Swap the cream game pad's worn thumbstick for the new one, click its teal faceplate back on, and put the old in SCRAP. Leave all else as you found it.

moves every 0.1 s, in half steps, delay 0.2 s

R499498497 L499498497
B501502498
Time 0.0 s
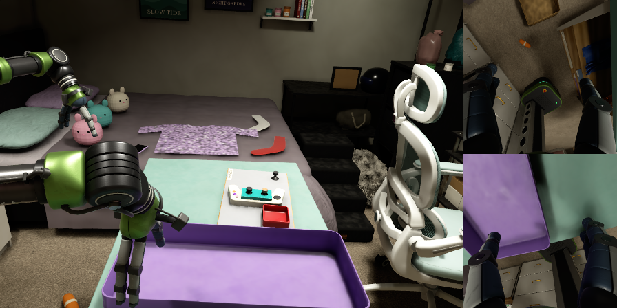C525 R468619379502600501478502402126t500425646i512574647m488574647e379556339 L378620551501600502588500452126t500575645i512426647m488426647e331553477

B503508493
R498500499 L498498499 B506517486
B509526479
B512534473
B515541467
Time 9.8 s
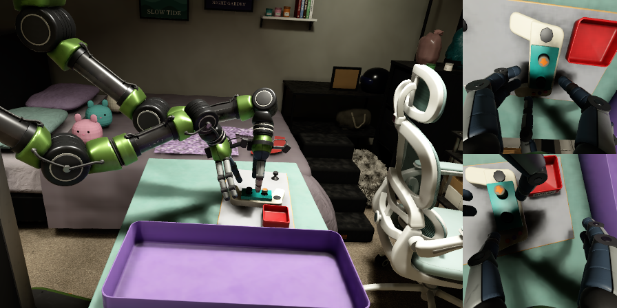C525 R513632479538589475478483404126t500425646i512574647m488574647e410597441 L532633491500600504490504401060t500539645i512462646m488462646e448593513

R497510498 L497504498t500499500i500501500m500501500
R497518498 L497506498t500497500i500502500m500502500
R495526497 L497508498500502500500t500499500i500501500m500501500
R495526497 L497510498
R495526497 L497510498
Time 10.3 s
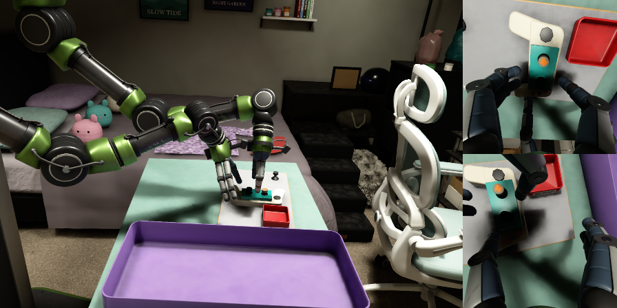C525 R513634479538589475478483404126t500425646i512574647m488574647e410597441 L532634491500600504490504401059t500538645i512462646m488462646e448593513

R497522498 L497512498
R498518499 L496518495
R498514499497498501500 L496528495501502498500
R498514499494498501500 L495532497
R498512499492500502500 L497530498
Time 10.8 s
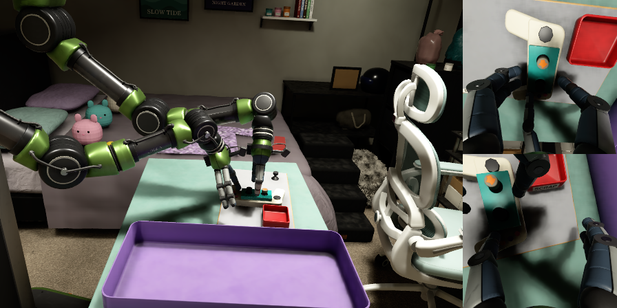C525 R513639479538589475478483404126t500425646i512574647m488574647e409599441 L532637491500600504490504401058t500538645i512463646m488463646e448594513

R498518499491500503500 L498522499
R498524499488500504500 L498516499
R499528497485500504500 L500510500
R498532496485502504500
R498534496
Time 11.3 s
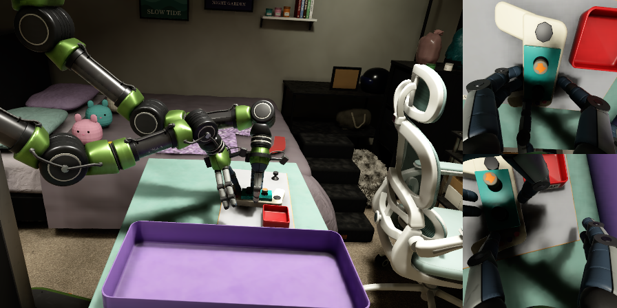C525 R513640479539588473479480404126t500425645i512574647m488574647e410597442 L531643490501600504489504401058t500538645i512463646m488463646e447594513

hold
hold
hold
hold
hold
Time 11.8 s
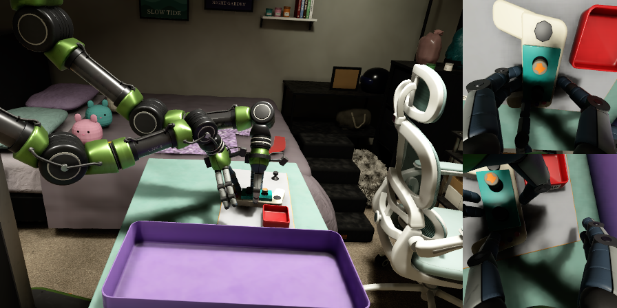C525 R513640479539588473479480404126t500425645i512574647m488574647e410597442 L531643490501600504489504401058t500538645i512463646m488463646e447594513

L503502502
L505502503
Rt500499500
L503502502
hold
hold
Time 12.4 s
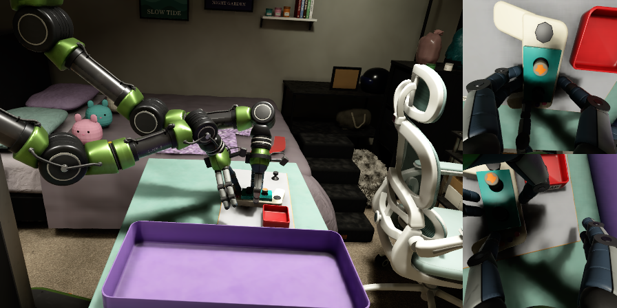C525 R513640479539588474479481404126t500425646i512574647m488574647e410597442 L531643490501600504489504401058t500538645i512463646m488463646e448594513

L503502502498500499500t500493500i500507500m500507500
L503502502497500501500t500488500i500512500m500512500
Lt500492500i500512500m500512500
Lt500499500i500501500m500501500
Rt500499499 L501504503t500487496i500509497m500509497
Lt500469487i500523492m500523492
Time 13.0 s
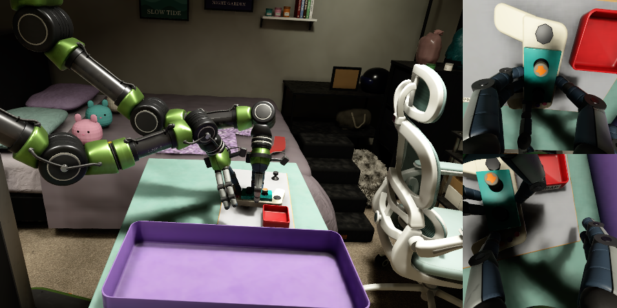C525 R513640479539588474479481404126t500425646i512574647m488574647e410597442 L532643490501600503489503401047t500533646i512469647m488469647e448594513

Rt500498499 Lt500455476i500536486m500536486
Lt500456476i500536485m500536485
L501498503503500499500t500456476i500538484m500538484
Rt500499500 L501496503506500499500i500539484
L502492501507500500500t500457477m500539484
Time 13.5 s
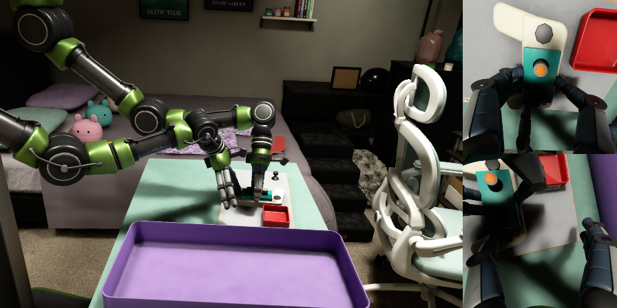C525 R513640479539588474479481404126t500425645i512574647m488574647e410597442 L532643490501600503489503401043t500530644i512469646m488469646e448594513

L502490501510500499500
L502488501510500499500
L502488501510500499500
L500496500506500499500
hold
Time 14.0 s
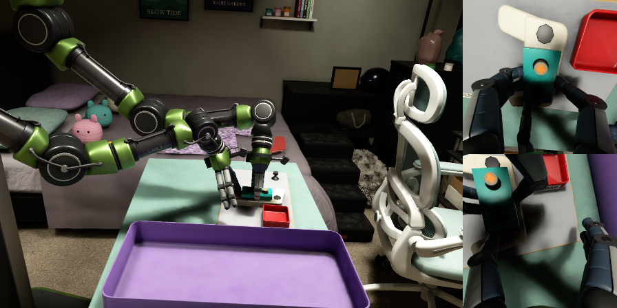C525 R513640479539588474479481404126t500425645i512574647m488574647e410597442 L532642490501600508489508401043t500529644i512469646m488469646e448594512

hold
L502500501
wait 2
L502500501494500501500
L503498502489500502500
L503494502489500502500
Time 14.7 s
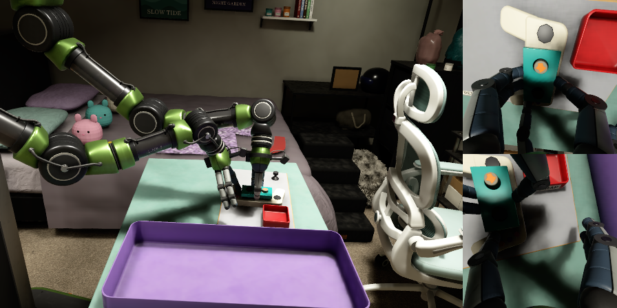C525 R513640479539588474479481404126t500425645i512574647m488574647e410597442 L532641490502599510489510401043t500529644i512469646m488469646e448594511

L502490501
L502486501
L502482501
L502472501
L501466503
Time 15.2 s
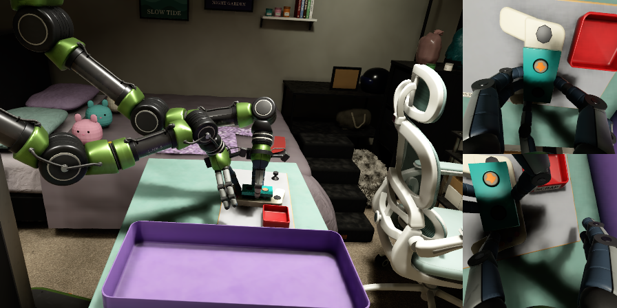C525 R513640479539588474479481404126t500425645i512574647m488574647e410597442 L532640490501600505489505401043t500529644i512469646m488469646e448593513

Rt500499500 L501468520
L502476540
L503494572
L503516593
L504540603
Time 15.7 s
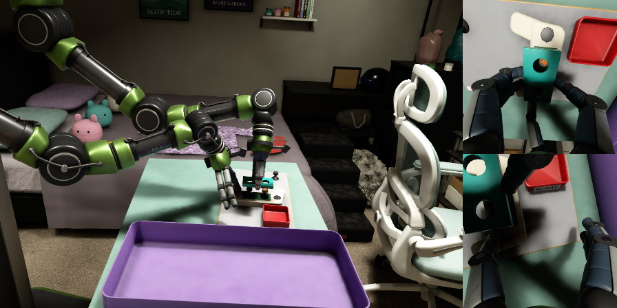C525 R513640479539588474479481404126t500425646i512574647m488574647e410597442 L532633493501600505489505401043t500529644i512469646m488469646e449592514

L502556598
L501564575
L501564549
Rt500499499 L501552524
L502538508
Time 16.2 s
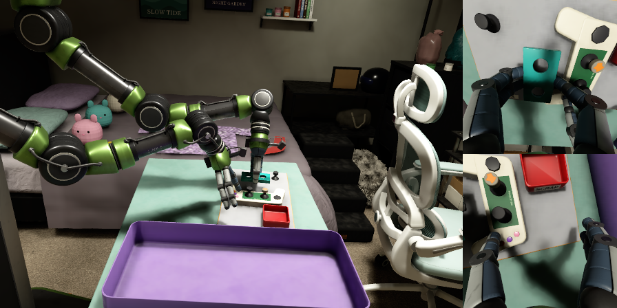C525 R513640479539588474479481404126t500425646i512574647m488574647e410597442 L532640512501600505489505401043t500529644i512469646m488469646e448593523

L501522503
hold
hold
Lt500458478
hold
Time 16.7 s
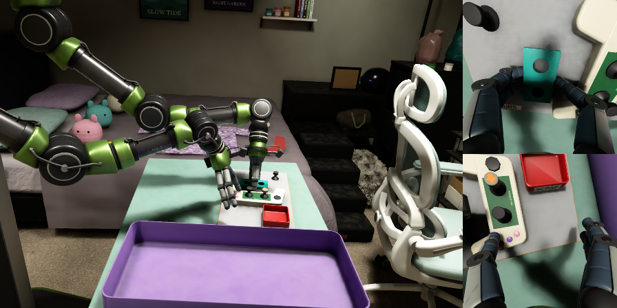C525 R513640479539588474479481404126t500425645i512574647m488574647e410597442 L532648515500600505489505401043t500529644i512469646m488469646e448594524

hold
Lt500477492i500521494m500521494
L502504501t500499500i500501500m500501500
Lt500501500i500499500m500499500
L502502501t500502500i500497500m500497500
L500494500t500503500i500497500m500497500
L500486500
L500478500t500502500
L502478501t500502501i500499500m500499500
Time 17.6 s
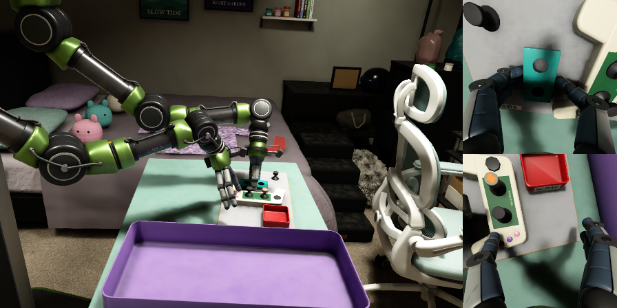C525 R513640479539588474479481404126t500425645i512574647m488574647e410597442 L532648515501600505489505401050t500533644i512466647m488466647e448594524

L502484501t500502501i500499500m500499500
L502492501t500502501
Lt500502501
hold
Rt500498500
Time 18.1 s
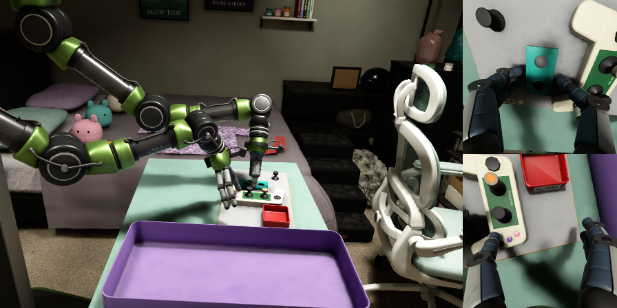C525 R513640479539588474479481404126t500425645i512574647m488574647e410597442 L532644515501600505489505401054t500536645i512465647m488465647e448594524

hold
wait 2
Rt500499500
L501502498
hold
hold
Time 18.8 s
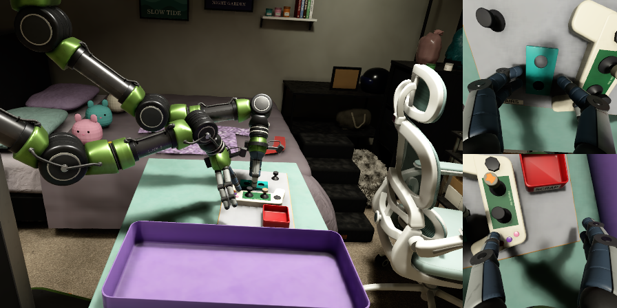C525 R513640479539588474479481404126t500425646i512574647m488574647e410597442 L532644515501600505489505401055t500537646i512465647m488465647e448593524

Rt500499499 L502502501
hold
hold
R495528497487504506500t500499499 L502490494496510495500t500492500i500508500m500508500
R495520497492504504500 L502478482492520487500t500495499i500504499m500504499
R495514497495504504500 L504468469487528480500t500479495i500516497m500516497
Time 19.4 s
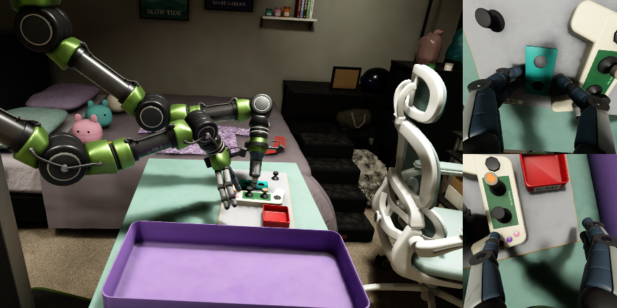C525 R513640479539588474479481404126t500425646i512574647m488574647e410597442 L532644515501600505489505401055t500537646i512465647m488465647e448593524

R495508497496502502500 L504464462487532477500t500495500i500505500m500505500
R494502498497502501500 L504464455486534474500t500497501
R494496498499502502500 L504468450484536473500t500493499i500506500m500506500
R494488498 L505472446484536473500t500476490i500519494m500519494
R496480499497502501500 L506478444484536473500t500494499i500505499m500505499
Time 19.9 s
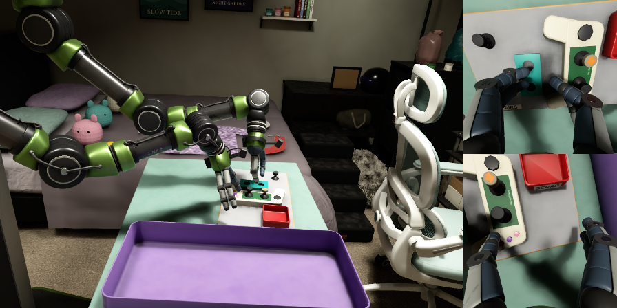C525 R513640479539589476479483404126t500425645i512574647m488574647e409598441 L534638509514599496471500404033t500525644i512475646m488475646e445597523

R498476499498512499500 L504482443484536473500t500509503i500495502m500495502
R501482498498522499500t500501501 L506488444486536474500
R507490497500530500500 L505494446487534477500
R508496498500530500500 L505500453487528480500
R507498497500522500500 L503502471492518487500
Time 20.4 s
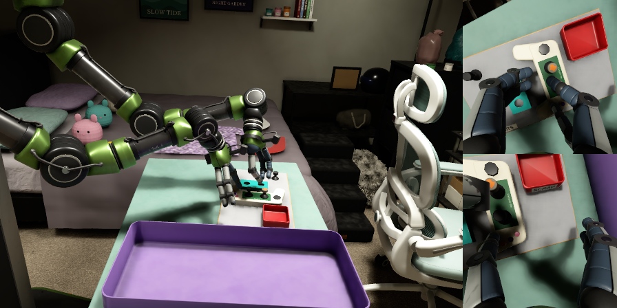C525 R513637479537589473473483405126t500424645i512574647m488574647e410598442 L536634497530593479446498416026t500522645i512478646m488478646e443599521

R501498498 L500500486496508492500
hold
L497498498
hold
hold
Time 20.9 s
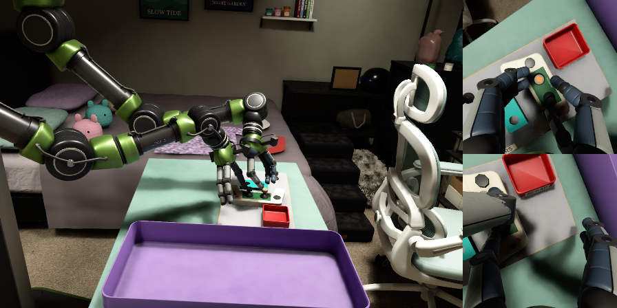C525 R514637479532589468460482410126t500425646i512574647m488574647e411595444 L537634490536588469435500424033t500526645i512476647m488476647e443599520

hold
hold
L494496498
hold
hold
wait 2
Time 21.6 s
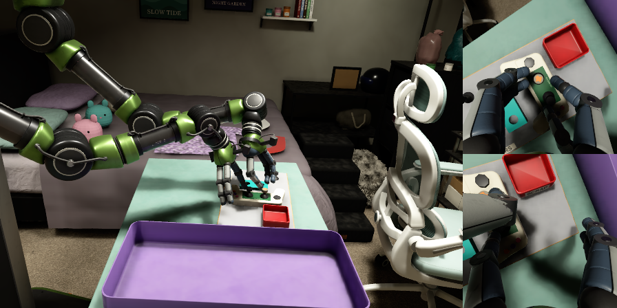C525 R514637479532589468460482410126t500425646i512574647m488574647e411595444 L537633490536588469436500424033t500526645i512476647m488476647e443600520

R498504499 L497504498t500498500i500502500m500502500
R497510498 L497508498t500492498i500507498m500507498
R497512498501500498500 L497512498t500497499i500503499m500503499
R497512498 L497514498t500500501i500501500m500501500
R498510499 L497518498t500503501i500498501m500498501
R498510499498500499500 L496522499
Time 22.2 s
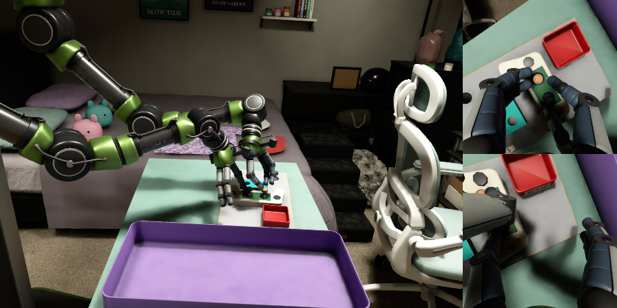C525 R514639479533589468460483410126t500425646i512574647m488574647e411595444 L537635490536588469436499424024t500521644i512480646m488480646e442600520

R498510499496500502500 L497522501
R498512499493500503500 L498520499501500498500i500499500m500499500
R497516498489500505500 L498516499
R498522496487500506500t500500499 L498512499
R498528496
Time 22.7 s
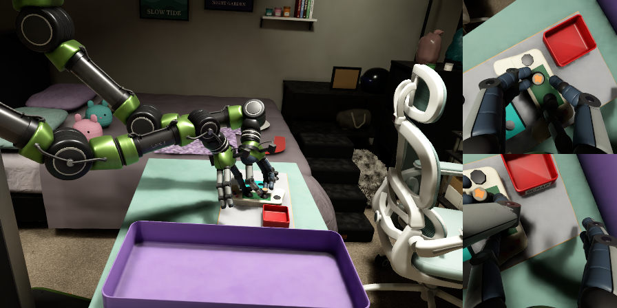C525 R515640479533589467460481410126t500425646i512574647m488574647e411595444 L536640490536588470436500424029t500524645i512478647m488478647e442601520

R498532496487500508500
R498532496487502508500
R496532495
L503502499
Rt500499500
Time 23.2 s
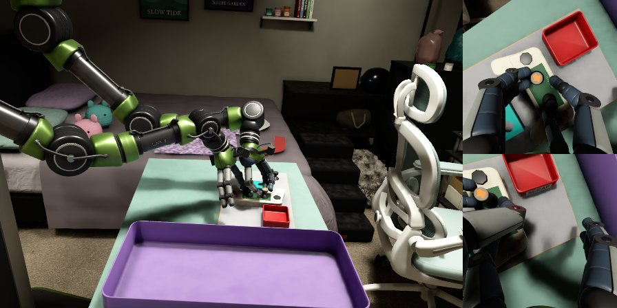C525 R515640479533588466461480410126t500426645i512574647m488574647e413593445 L536641490536588470435500424029t500524645i512477647m488478647e441601520

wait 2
Rt500498500
hold
L503502502
hold
Rt500497500
hold
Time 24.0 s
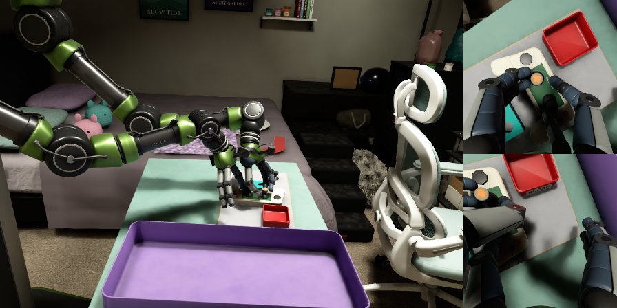C525 R515640479533588466461481410126t500426646i512574647m488574647e412593445 L536641490536588470435500424029t500524645i512477647m488478647e442601520

Rt500497499
hold
Rt500497498
L503502502t500495500i500505500m500505500
Rt500497498 L505504503
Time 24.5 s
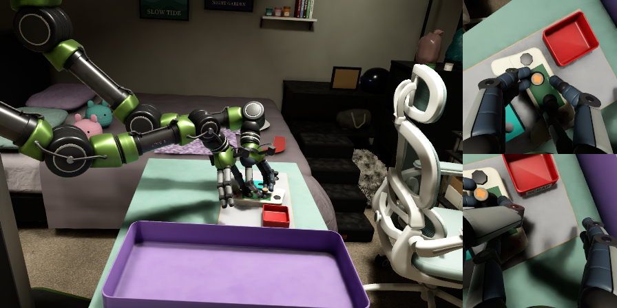C525 R515640479533588467461481410126t500425646i512574647m488574647e412593445 L536641490536588470435500424029t500524645i512477647m488478647e442600520

L505504503501500503500i500505500m500505500
Rt500497498 Lt500495500i500505500m500505500
R496532495t500497498 Lt500495500i500505500m500505500
Lt500495500i500505500m500505500
Lt500495500i500505500m500505500
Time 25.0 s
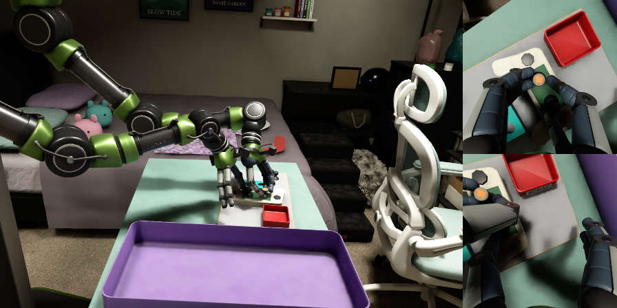C525 R515640479533588466461481410126t500425645i512574647m488574647e412593445 L537641490535589470435500424017t500518645i512483647m488483647e443600520

Lt500501500i500502500m500505500
Lt500485493i500512495m500512495
Rt500497499 Lt500469481i500525487m500525487
Lt500458468i500535478m500535477
L500498500t500460470m500536477
L500494500t500464473i500535478m500536477
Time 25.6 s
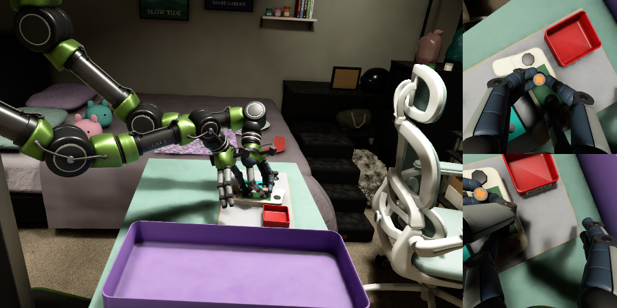C525 R515640479533588466461480410126t500425645i512574647m488574647e413593445 L537641490535589470436500424009t500513644i512488646m488487647e443599520

L500490500t500466475i500533479m500538476
Rt500497500 L502490501t500468478i500529482m500538476
L502488501t500468477i500518489m500537476
L502488501m500536478
L502490501
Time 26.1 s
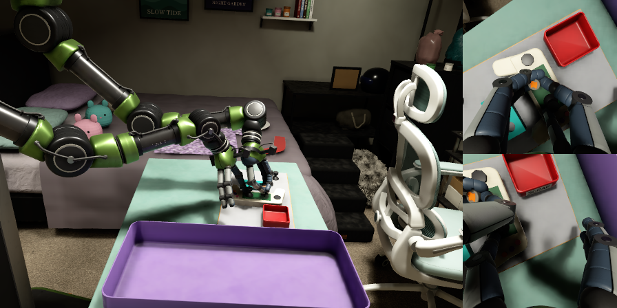C525 R515640479533588466461480410126t500425645i512574647m488574647e413593445 L537640490535589470435500424000t500507641i512499642m488487647e443599520

L502492501m500537477
hold
Rt500497498
hold
hold
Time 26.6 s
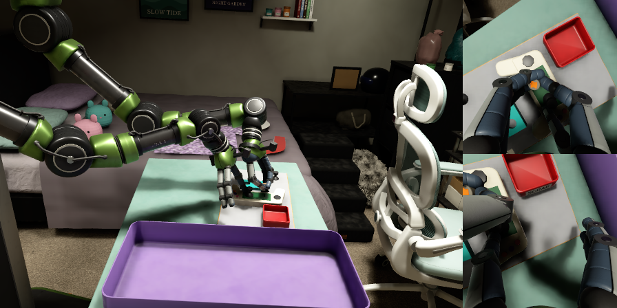C525 R515640479533588466461481410126t500425646i512574647m488574647e412593444 L537638490535589470435500424000t500507641i512498642m488487647e443599520

R495526497488504507500 Lt500469478i500517490m500537476
R493520496494504506500
R492514497498504503500
R494508498499502502500t500498499 Lm500538474
R494500498499502502500
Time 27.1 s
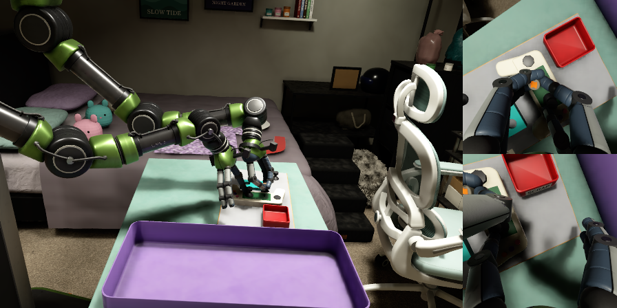C525 R515640479533588467460482410126t500424645i512574647m488574647e412594444 L537638490535589470435500424000t500507641i512498642m488487647e443599520

R493494500499502502500
R493486500
R496476499 L496494499t500469479i500517491m500539473
R497464498498500499500t500501501 L497480498
R496452495501500498500t500502501 L498468496500498500500
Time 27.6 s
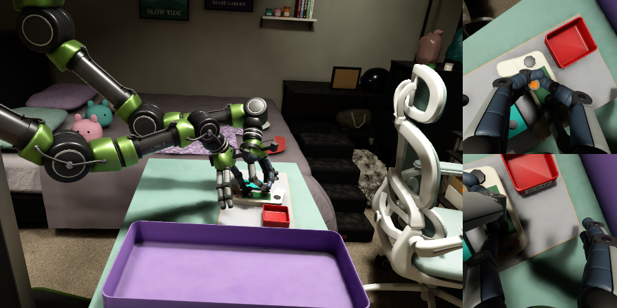C525 R514640479533589469459483410126t500423644i512574647m488574647e411596443 L538638491535589470436500424000t500507641i512498642m488487646e443600520

R494436484 L502470487500486500500m500541471
R491420467506502499500 L505480474501474503500
R483418443507504497500 L508492462501464503500
R475424421508504496500 L510496456502458504500
R472440405508504496500 L511500454502454504500
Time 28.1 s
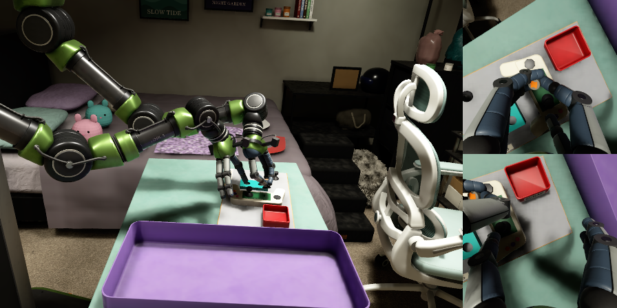C525 R514629477533589469459484410126t500425645i512574647m488574647e411596443 L538634489537589472441499419000t500507641i512498643m488487647e442600519

R470456394507504497500 L512502453501452506500
R469478391508504498500 L512504453499452504500
R469498398507504497500 L512504453501452503500
R476520424506502499500 L512506453501454503500t500470479i500516491m500541469
R485534454503502499500 L513506456502454504500
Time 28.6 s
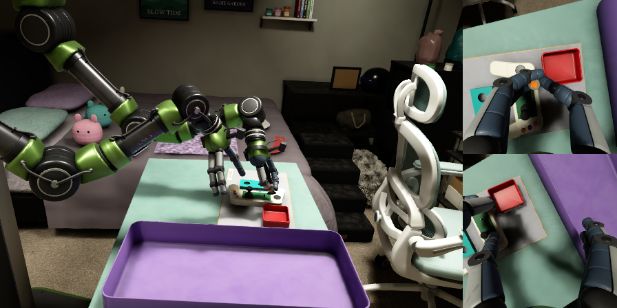C525 R509617458535590474456491411126t500425645i512574647m488574647e407603432 L541634480540591486470499404000t500507641i512498643m488487647e440602513

R493528478 L513508456502454504500
L513510456501454503500
L512512460501456503500t500470480m500542468
L509512468501464503500
R497500501 L504508479501476503500
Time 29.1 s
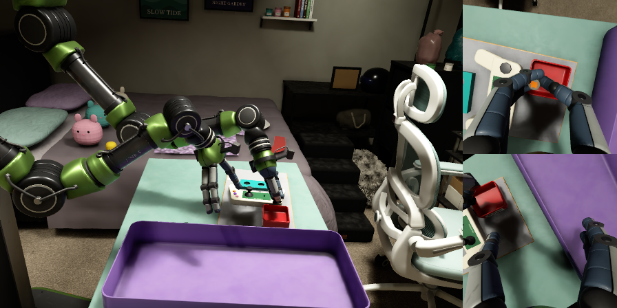C525 R506622447535590476455494411126t500425645i512574647m488574647e403608427 L544636471539592501505499400000t500507641i512498643m488487646e439602506

L499504490
hold
Li500515492m500542467
hold
hold
